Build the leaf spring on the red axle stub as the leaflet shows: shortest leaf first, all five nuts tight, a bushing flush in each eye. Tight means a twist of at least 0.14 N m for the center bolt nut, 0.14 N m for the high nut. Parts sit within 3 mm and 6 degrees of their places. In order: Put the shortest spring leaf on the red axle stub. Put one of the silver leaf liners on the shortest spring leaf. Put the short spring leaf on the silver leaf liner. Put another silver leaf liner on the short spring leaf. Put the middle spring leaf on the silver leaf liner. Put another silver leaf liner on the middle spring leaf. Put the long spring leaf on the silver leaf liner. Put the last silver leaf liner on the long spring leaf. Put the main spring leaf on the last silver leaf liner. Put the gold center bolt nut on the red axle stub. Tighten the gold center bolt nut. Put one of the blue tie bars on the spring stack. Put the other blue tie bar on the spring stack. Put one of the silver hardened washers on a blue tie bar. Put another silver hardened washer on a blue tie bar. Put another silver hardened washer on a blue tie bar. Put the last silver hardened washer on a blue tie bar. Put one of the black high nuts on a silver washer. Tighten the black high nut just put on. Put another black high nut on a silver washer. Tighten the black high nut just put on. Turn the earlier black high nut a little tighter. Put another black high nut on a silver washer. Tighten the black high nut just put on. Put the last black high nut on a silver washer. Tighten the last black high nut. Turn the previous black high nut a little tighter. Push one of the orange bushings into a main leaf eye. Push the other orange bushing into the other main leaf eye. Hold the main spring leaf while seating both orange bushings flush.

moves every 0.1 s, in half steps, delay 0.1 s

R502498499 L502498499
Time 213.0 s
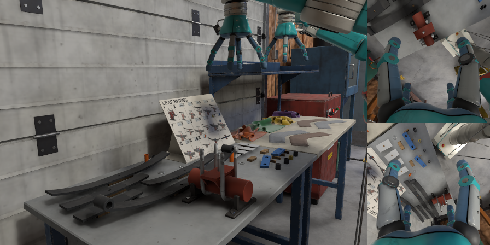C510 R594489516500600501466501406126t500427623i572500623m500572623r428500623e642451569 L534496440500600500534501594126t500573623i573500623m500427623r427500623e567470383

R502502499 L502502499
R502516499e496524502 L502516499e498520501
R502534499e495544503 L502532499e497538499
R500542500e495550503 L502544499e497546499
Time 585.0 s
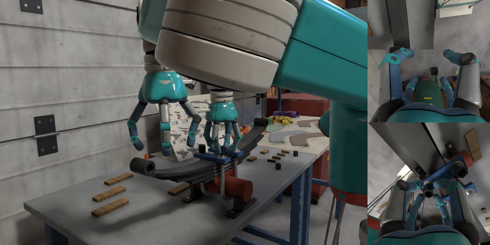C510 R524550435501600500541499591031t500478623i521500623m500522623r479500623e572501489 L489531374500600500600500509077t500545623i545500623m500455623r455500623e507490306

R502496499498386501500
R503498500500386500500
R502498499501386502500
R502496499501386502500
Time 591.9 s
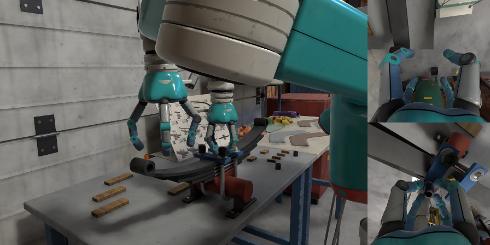C510 R524551435500600500578499563030t500478623i522500623m500522623r479500623e572500489 L489531374500600500600500509077t500545623i545500623m500455623r455500623e507489305

R502496499500386500500
R500494497501386502500
R502498499500386503500
R503498500498386501500
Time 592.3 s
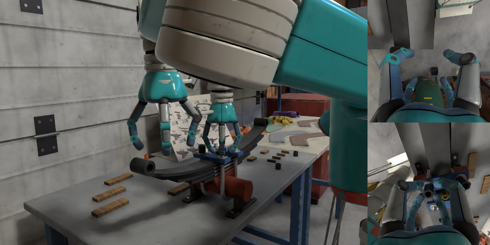C510 R524551435500600501502499600030t500478623i522500623m500522623r479500623e572501489 L489531374500600500600500510077t500545623i545500623m500455623r455500623e507490305

R503496500500388500500
R502496499500386500500
R502496499500386500500
R500496500500386503500
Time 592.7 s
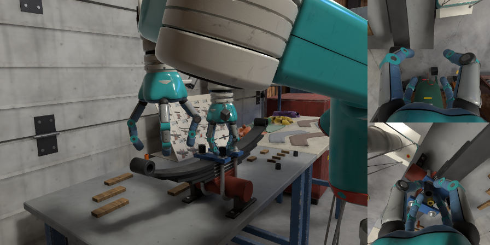C510 R524551435500600500425500566030t500478623i522500623m500522623r479500623e572501490 L489531374500600500600500510077t500545623i545500623m500455623r455500623e507490305

R500496500500386503500
R502498499500388500500
R502498499500386500500
R502496499501386502500
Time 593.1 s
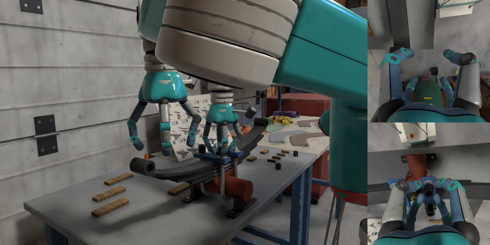C510 R524551435500600500401500486030t500478623i522500623m500522623r479500623e572501490 L489531374500600500600500510077t500545623i545500623m500455623r455500623e507490305

R502496499501394502500
R502496499500434500500
hold
hold
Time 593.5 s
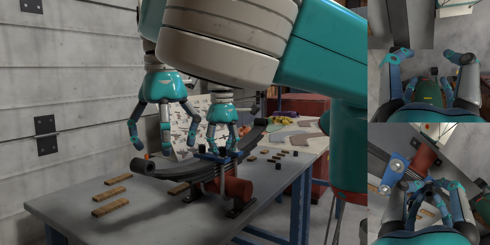C510 R524551435500600500427500431030t500478623i522500623m500522623r479500623e572501489 L489531374500600500600500510077t500545623i545500623m500455623r455500623e507490305

R503496500500500500500
Rt500504500i496500500m500496500r505500500
R502496499500502500500i495500500m500495500
R500496500500506500500t500505500i495500500m500495500r505500500
R502496499500514500500t500505500i495500500m500495500r506500500
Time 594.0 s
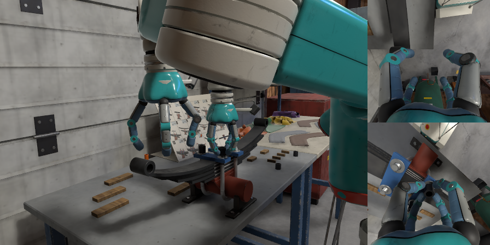C510 R524551435500600500427500432023t500482623i519500623m500518623r482500623e572501490 L489531374500600500600500509077t500545623i545500623m500455623r455500623e507490305

R502496499500530500500t500504500i495500500m500495500r506500500
R502498499500564500500t500505500i494500500m500495500r506500500
R502498499500598500500t500503498i494500497m500495497r506500497
R502498499502612499500t500510495i486500492m500486492r515500491
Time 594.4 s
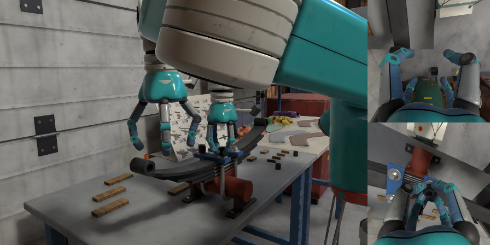C510 R524551435500600500407500463017t500485624i516500624m500515624r486500625e572500490 L489531374500600500600500510077t500545623i545500623m500455623r455500623e507490305

R500498500502616499500t500515491i478500486m500478486r523500485
R500496500500618500500t500516490i476500485m500477485r524500484
R502496499500618500500m500478486
R500496500500616500500i477500486r523500485
